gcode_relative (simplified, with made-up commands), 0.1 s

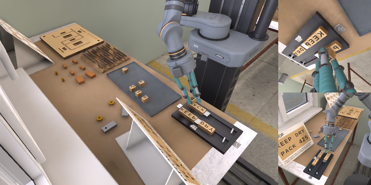R 395 152 878, -9 46 -88, -7 -89 -45, 31. Base. Camera 948 442 1474, -48 -55 -69, -74 68 -3

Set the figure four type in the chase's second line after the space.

G91 G1 X-2.1 Y23.0 Z-1.0 A-0.2 B0.4 C0.3 S25.7
